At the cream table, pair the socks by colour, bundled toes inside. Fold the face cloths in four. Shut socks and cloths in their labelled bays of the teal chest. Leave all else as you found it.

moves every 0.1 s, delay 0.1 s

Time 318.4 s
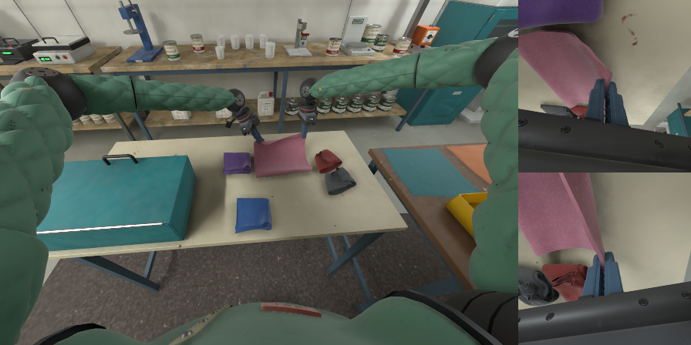C548 R553633429502599485486515598003e630527351 L500633421548588493520497598004e379545350 E495548

R497503511497501500500 L498503511497501499500
R498503511496500500500 L498503511497501500500
R498502511497500499500 L498502511497500500500
R497502512498500499500 L497502512
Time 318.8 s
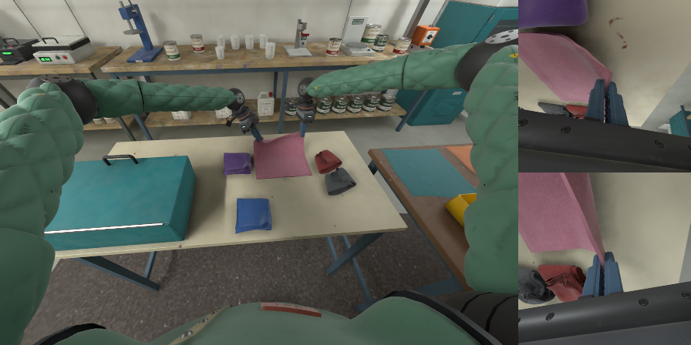C548 R552635434503598480486520597003e625530354 L500635426549587489520501598004e383549352 E495548

R497501512 L497502512498500500500
R497501512499500500500 L497502512
R498501512499500500500 L498501511499500500500
R498501511499500499500 L497501511
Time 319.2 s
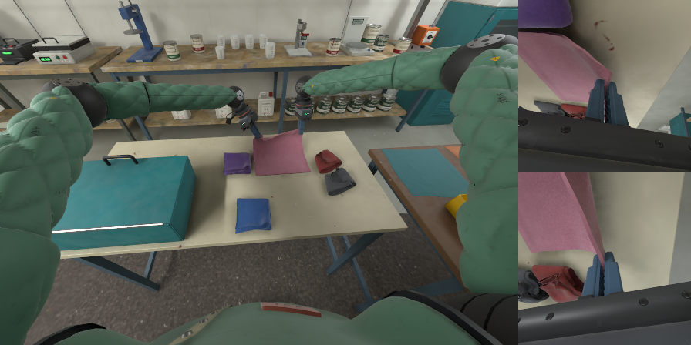C548 R551635439503598478487522597003e620532357 L499635432549586487520504598004e386552353 E495548

R498501509499500499500 L497500509499500500500
R498500507 L498500507
R499500505 L499500504
L499500502
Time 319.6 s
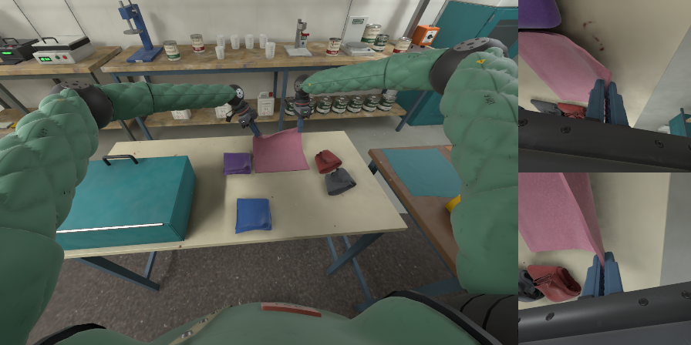C548 R551636443503597477487523596003e616534359 L499635436549586486520505598004e389553354 E495548

hold
R499500499499500500500
hold
L499501499499500500500
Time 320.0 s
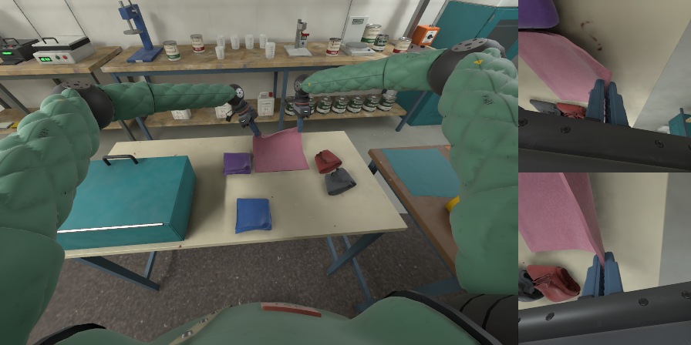C548 R550636444503597476487524596003e615534360 L498635437549586486520504598004e389554354 E495548

hold
R500499498
hold
L499499498
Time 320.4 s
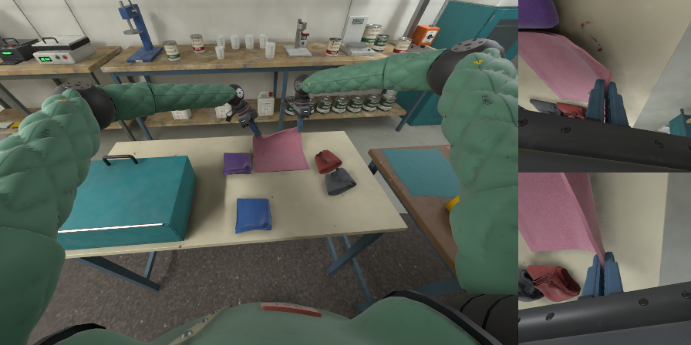C548 R550636444503597476487524596003e615535360 L498636436549586485520505598004e389554354 E495548

R499499497501500500500 L499499497501500500500e504499502
R500498494502500500500 L499498496502500500500
R501497490503501500500e504494497 L500497494503500500500
R501496488504502500500 L500496493504500500500
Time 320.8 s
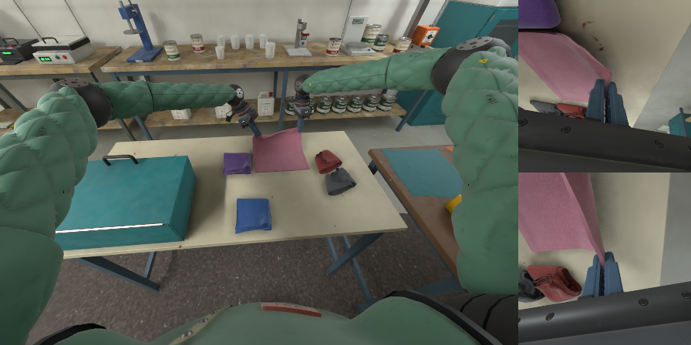C548 R551635442503598478487522597003e617534359 L498635435549586487520503598004e389552354 E495548

R501495485505502501500 L499496491505500500500
R501495483505502501500 L499495490506500501500
R502496483505502501500 L500496488506500501500
R501497483505502500500 L501496487506500501500
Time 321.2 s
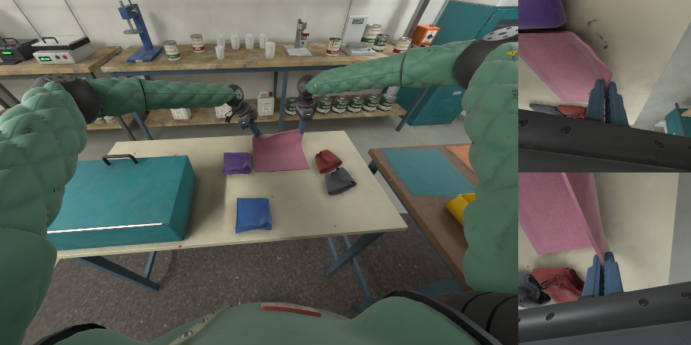C548 R551633436502599485490515598003e623529355 L499633432548587494520496598004e384549352 E495548

R502497483506502500500 L499498486507500500500
R501497483508501501500 L500498485508501501500e491489495
R501498482508500501500e519502488 L500498483508502501500e494487497
R501498482508500501500e520507488 L501497482508502501500
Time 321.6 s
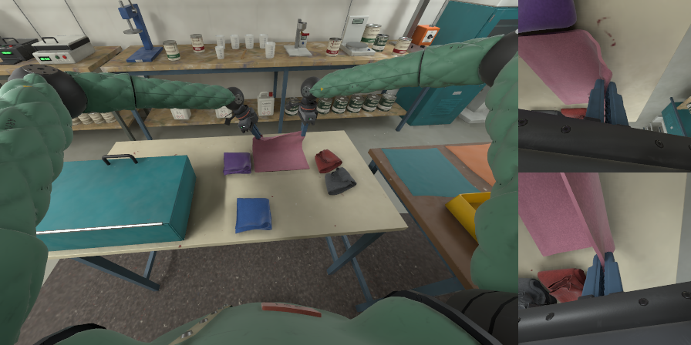C548 R552631430500600495491505599003e631525350 L499631427547588503520486597004e380543350 E495548

R501498483509500501500e519507488 L500498482508502501500
R501500483509500500500 L500500483508501501500
R500500484508500500500 L501501483508501502500
R500501483508500501500 L501502483508501502500
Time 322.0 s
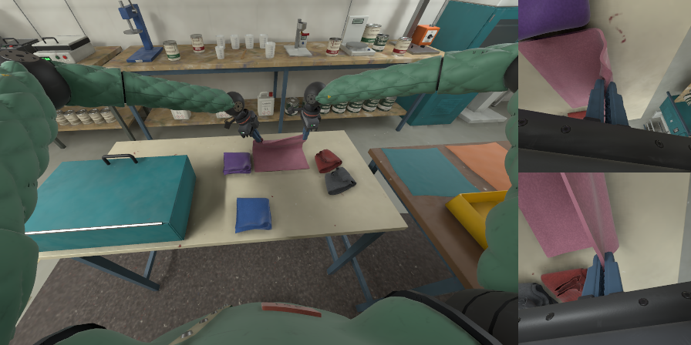C548 R553631423500600507491493599003e640526344 L500631420546588512523475594004e376537348 E495548

R501505483508500501500 L500505483507501502500
R501507483507500501500 L500506484507500501500e503488500
R501508483507500500500e512511492 L500508483507500502500
R501508484508500500500e516521490 L501508484507501502500
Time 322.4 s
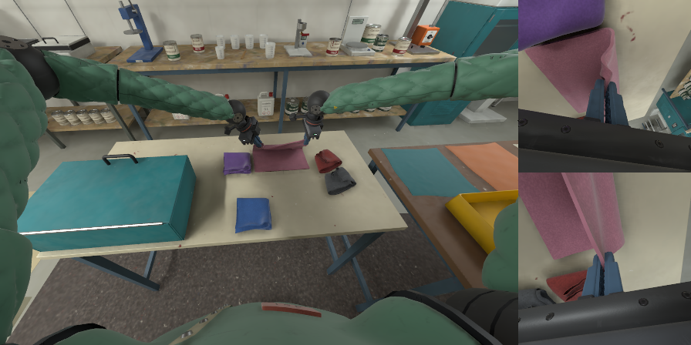C548 R553633416498598518491482598003e646527339 L500633413544587521524466591004e376531348 E495548

R501509484508500501500 L501509484506501502500
R501508486508500501500 L501508485506500502500e497508500
R501509486508500500500 L499509485507499502500e489523498
R499510486508500500500 L499511485507500501500e486532497
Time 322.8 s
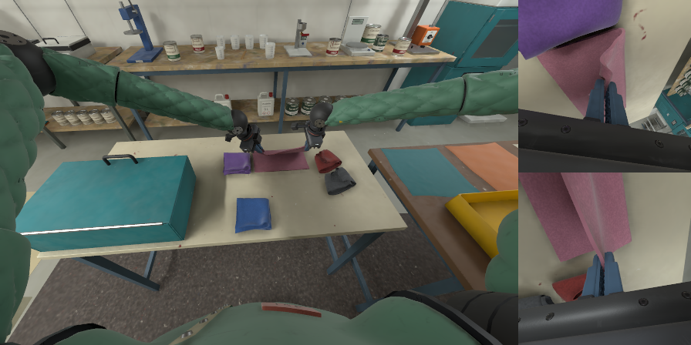C548 R554637410497596529491471595003e652533334 L501637407541586529526459587004e376528348 E495548

R500511486508500501500 L500511487507500501500e487536497
R501512487507500501500 L501512488507499502500e489539497
R501513488508500501500 L501514488507499502500e489543496
R500513489508500500500e503509498 L500514489507500502500e490542495
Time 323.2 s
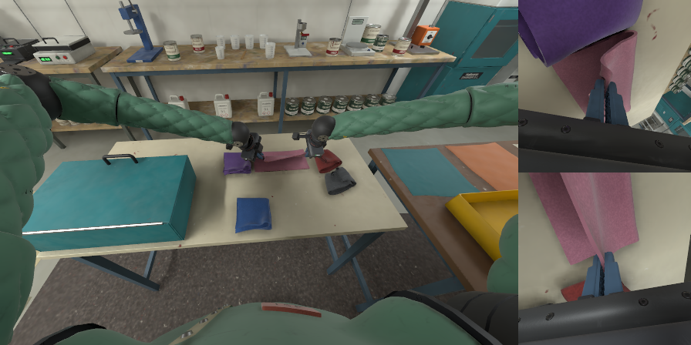C548 R554641405496592539492461592003e656536331 L501641402539584537527451583004e371542346 E495548

R500512491507500500500e503510498 L499512490506500502500e494536495
R500511492506500500500e503512498 L499511492506499502500e496530496
R501509494505500501500e502510498 L500509494505499501500e496524496
R500507495504500500500 L500507496e498519497
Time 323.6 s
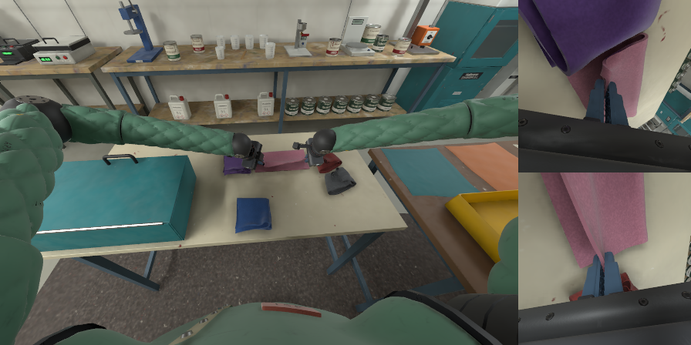C548 R554646402496588548492452587003e659541329 L502646398537582544527445579004e367557344 E495548

Le499511498
L499501499501500500500
hold
hold
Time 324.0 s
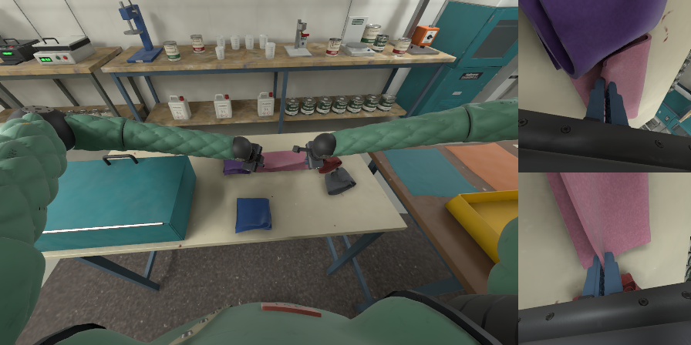C548 R554648401496587550492450586003e659543328 L502648398536581546527444578004e366563343 E495548

hold
hold
hold
R500500500
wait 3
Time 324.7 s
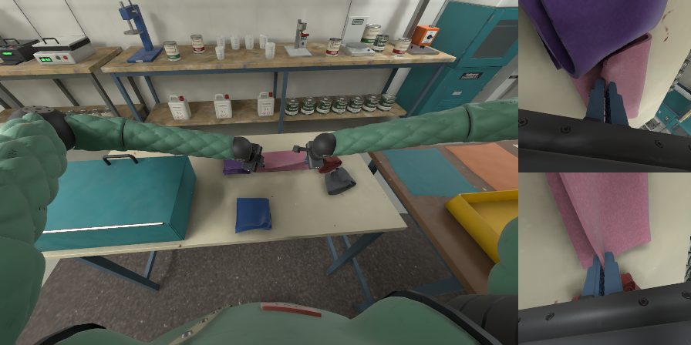C548 R555648401496587550492450586003e659543328 L502648398536581546527444578004e366563343 E495548

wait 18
R499500499500501501510 L499500499500500500510e499505499
R498500499500501501521 L498500500500500500520e499509498
Le498507498
hold
hold
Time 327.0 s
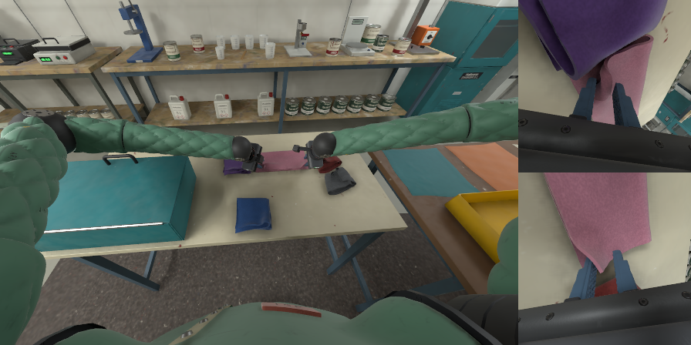C548 R554648401495587550493450586024e659543328 L501648398536581546527444578024e365565342 E495548

hold
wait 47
R499500497498500499500 L500500497498500501500e502503501
R499500495495500499500 L500501495496500501500e502507500
R500501493492500499500 L500502493493499502500e502510500
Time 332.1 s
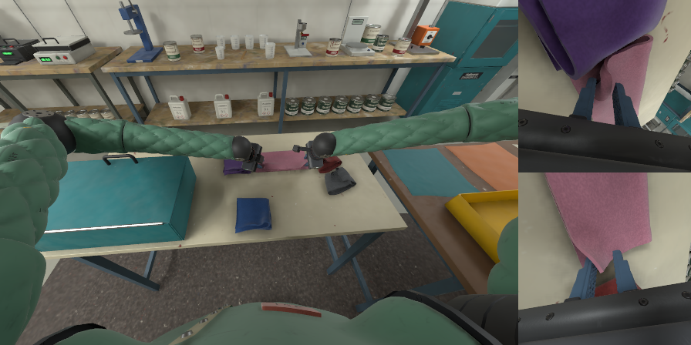C548 R554648401496587549493451587024e659542329 L501647398536582545528445579024e365565342 E495548

R500501491490500499500e497501503 L500502491490498503500e506505503
R500502489487500498500e499507502 L501501488488498504500e510495507
R501502487485499498500 L502501486486498504500e512489509
R500502485484499499500 L501502485485498505500
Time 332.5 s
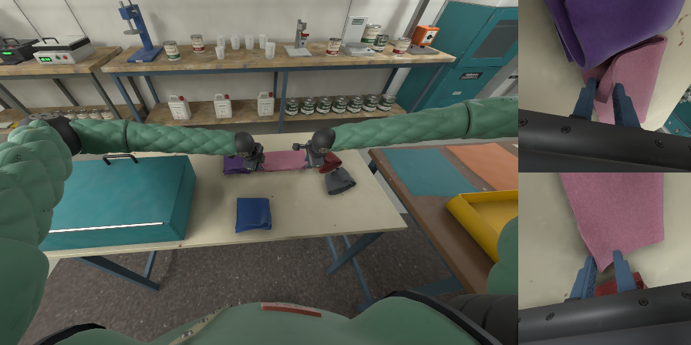C548 R555648398498593536492464593024e658542329 L502648394531589534528457586024e368567343 E495548

R500501483484500499500 L500502484485499506500
R500501484484500499500 L500502484486499506500
R500499487486500498503 L500500487487499506503
R500491491490500499500 L500493491490502507500
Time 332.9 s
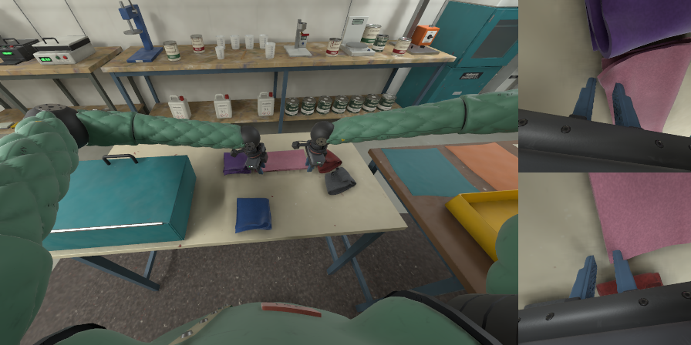C548 R555649391499599513491487599024e656541331 L502649388523596515528479593024e373563347 E495548

R500482493494500499506 L501484493494504507506e514483509
R500476495496500499500 L500476495497505507500e512478508
R499475496497499499500 L499471496497506507500e511477507
R499481499498494500500 L497472496498508505500e506480504
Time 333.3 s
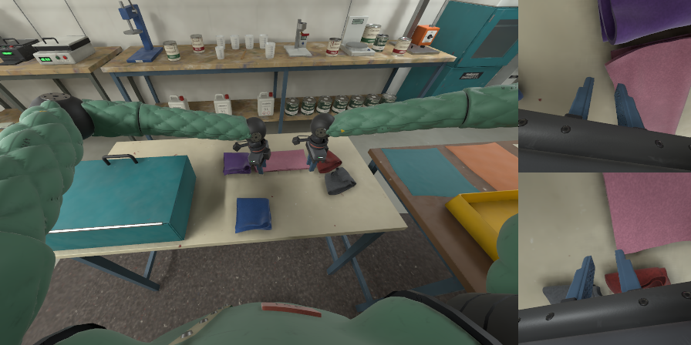C548 R555642388500600502491498600030e656538331 L503643385514599504534491594030e377557350 E495548

R499489500499488500503e497495502 L495474497500510503500
R499493502500485500500 L493476497500511502500
R499493504500484500500 L490473496500511502503
R499497504500484500500 L487476495500511503500
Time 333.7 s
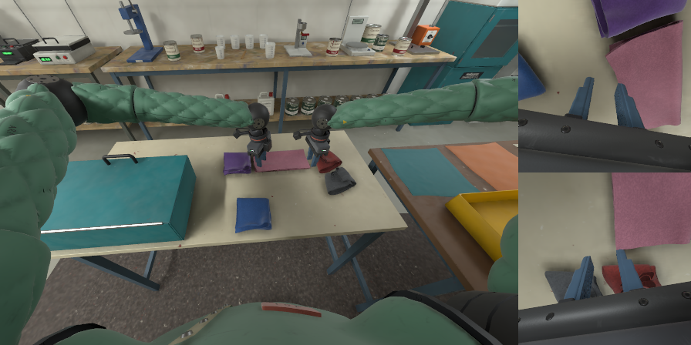C548 R555636389500600500476500597033e656535330 L501631384509600501547495588030e378548350 E495548

R498495506500484500503 L485475496500511503500
R498495507500484500500 L484476495500511502500
R498496507500484499500 L481475495500511502500
R498497507500484499500e494496506 L480475495500511502500
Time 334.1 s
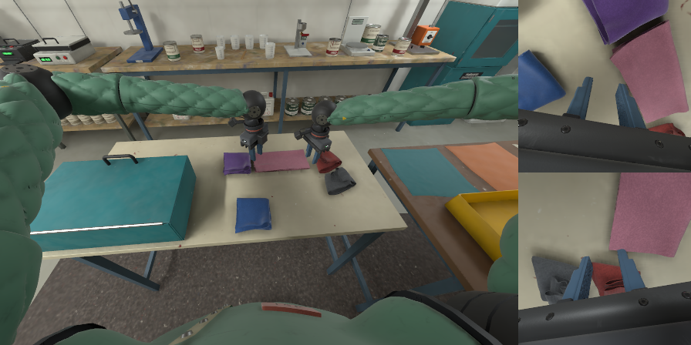C548 R555634392500600500455500589036e656535331 L495621383505600500561497579033e374542348 E495548

R498498507500484500503e495496505 L479476495500511502500
R499499507500484500500 L478478495501511503503
R498499507500484500500 L478479494500511503500
R498499506501484500500 L479480495500512502500e487487490
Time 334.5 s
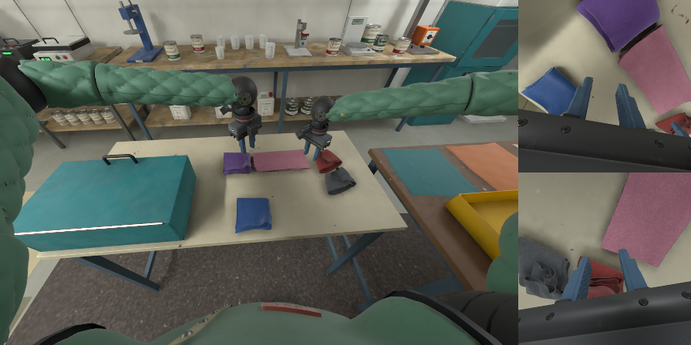C548 R555633395500600500435500576039e654533332 L487610381502600500573498568036e367536344 E495548

R498499506501484501500 L478481495500513501500e484488488
R498500505500485501500 L477482494500513501500
R498501505500485501500 L475482494500513500500
R498501505501484502500 L473483494500514500500
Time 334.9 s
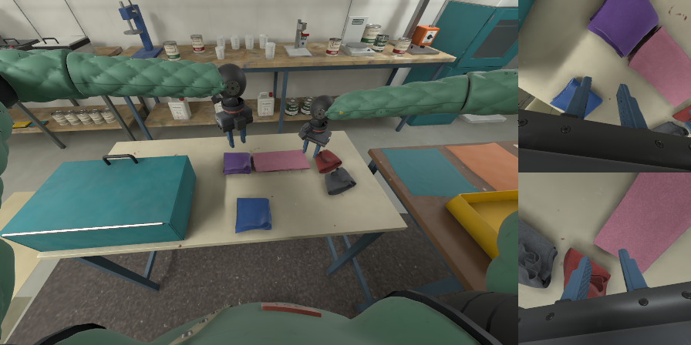C548 R554633398499600500419499559039e653534333 L478602379500600500584500554036e360531338 E495548

R498500505501484502500 L472483493500514500503
R498500505501484502500 L471483493500514500500
R498500506501484501500e496500504 L469484493500514500500e478493479
R498501506501485501500e495500504 L467485492500514500500e476494477
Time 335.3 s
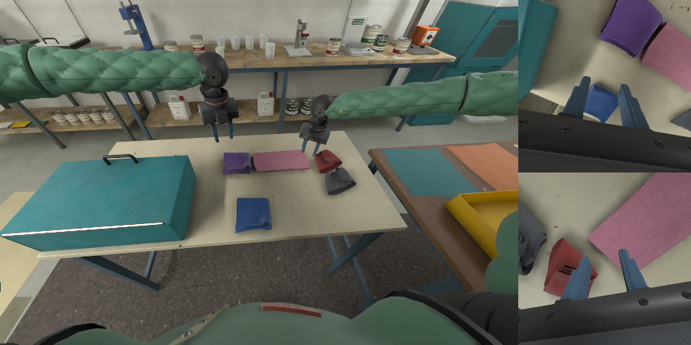C548 R554633401496600501408496538039e653535334 L466595377500600501594499535039e350529330 E495548

R498500505500484502500e496501504 L465485492500514500500
R498501504500484502500 L465487492500514501500
R498501505501485502500 L464487492500514501500
R498502505501486501500 L466488493500512500500
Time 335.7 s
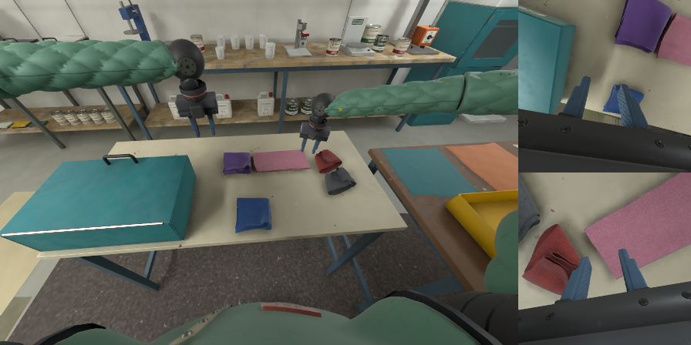C548 R553633403494600500401494515039e653535334 L452588374500600501599500515039e339527319 E495548

R499502503501488501500 L471491493499510500500
R499502502500491501500 L478494494499508501500
R500502501500493501500 L484495496500506500500
L492497498500503500500
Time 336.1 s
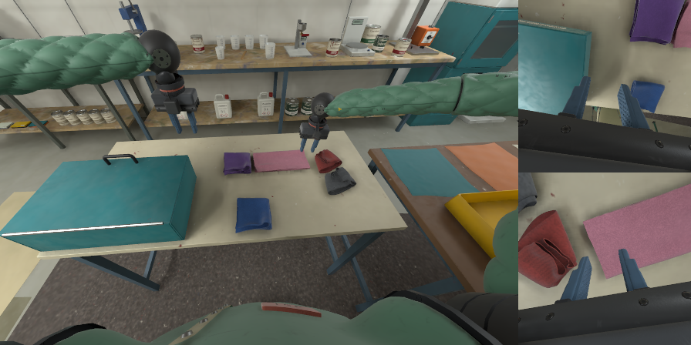C548 R553634405492600500400492498039e653537335 L440584372500600500600500499039e331528310 E495548

hold
hold
L500501499
hold
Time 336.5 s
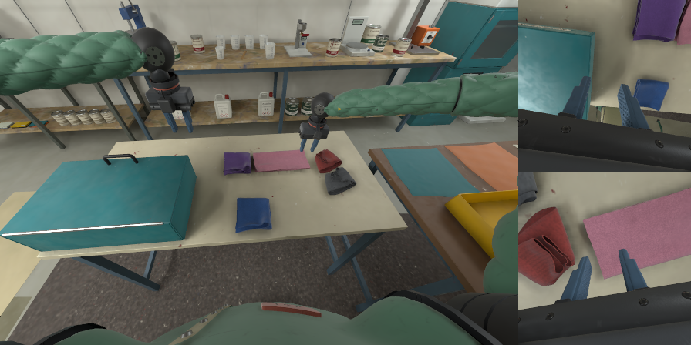C548 R553634406491600499401491494039e653537335 L438583372500600500600500497039e329528308 E495548

hold
hold
L501500499
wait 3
R500502500
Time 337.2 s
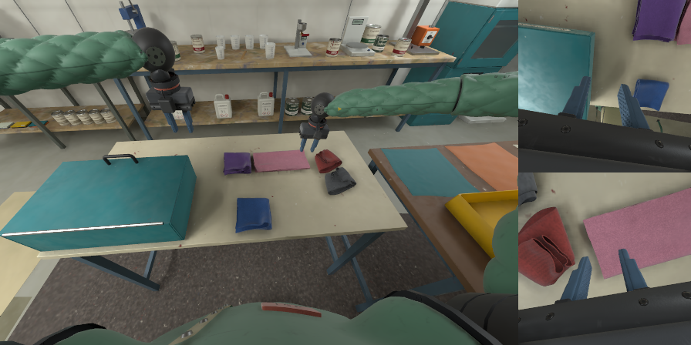C548 R553634406491600499401491495039e653537335 L438583372500600500600500497039e330528308 E495548

R500505500
R500508499500499501500
R500510499
R501513500500499501500 L500501498
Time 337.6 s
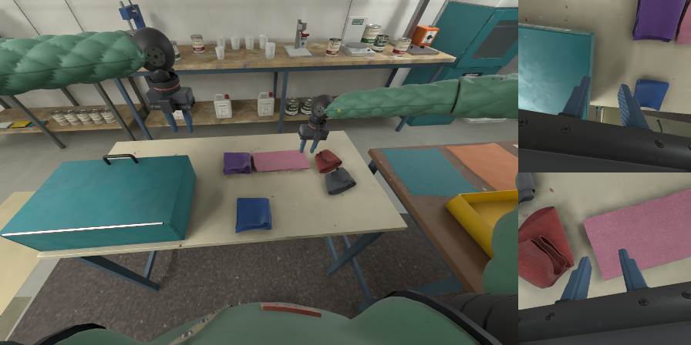C548 R553636406491600499401491494039e653538335 L438583372500600500600500497039e330528308 E495548

R500514500500499501500e495505505
R500515500500499502500 Le501497501
R500514500
R501515499500499501500
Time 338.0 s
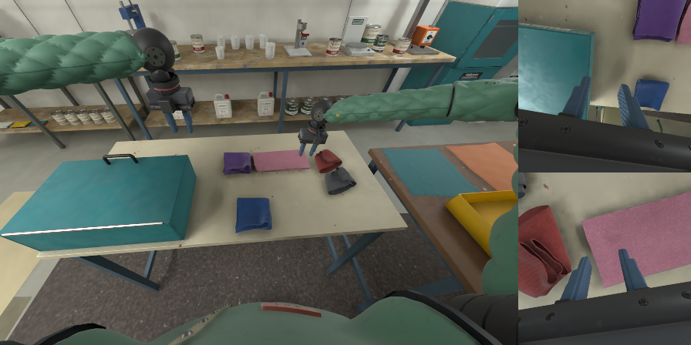C548 R553642406489599499401489492039e652540336 L438583372500600500600500497039e330528308 E495548

R501515499500498501500 L500501499
R501513500
R500511501501499502500
R500508500
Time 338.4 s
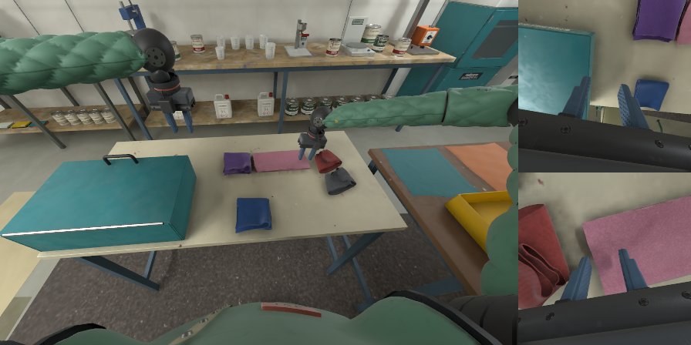C548 R553648406487599498401487491039e652543336 L438583372500600500600500497039e330528308 E495548

R500506499
R500503499
hold
R500501499
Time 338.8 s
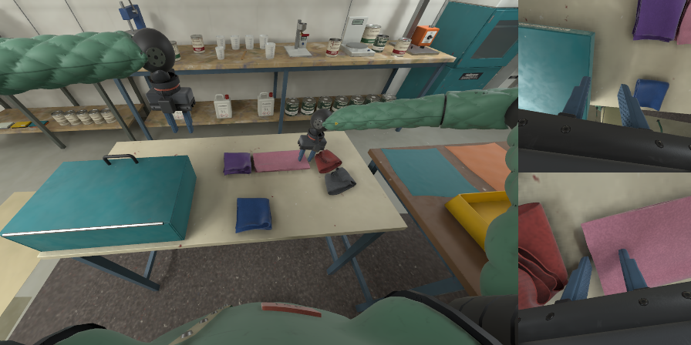C548 R553650407486599499401486490039e652545336 L438583372500600500600500497039e330528308 E495548

hold
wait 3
R499501499
R499503499
R500504499
